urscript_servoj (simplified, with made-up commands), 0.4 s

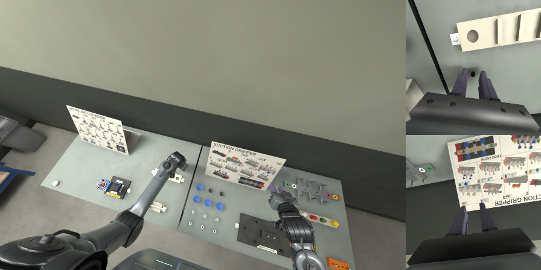R joints -38 12 11 136 -20 -51 26, 363 -300 314, 71 0 -71, 0 100 -1, 30. L joints -2 4 -8 75 -14 -72 2, 387 211 37, 0 0 -100, 33 94 0, 28. Torso joints 700. Base. Head 15 64. Camera 220 16 992, 42 11 -90, 26 -97 0
right: servoj([-0.6713, 0.2096, 0.2003, 2.3769, -0.3573, -0.8900, 0.4609])
right: rq_move(174)
left: servoj([-0.0385, 0.0747, -0.1381, 1.3174, -0.2363, -1.2617, 0.0267])
left: rq_move(180)
set_torso([0.700])
set_base([0.000, 0.000, 0.0000])
set_head([0.2622, 1.1171])

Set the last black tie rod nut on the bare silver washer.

left: servoj([-0.0128, 0.0793, -0.1569, 1.2370, -0.2201, -1.2032, 0.0244])
set_base([0.000, 0.000, 0.0001])
set_head([0.2638, 1.1173])
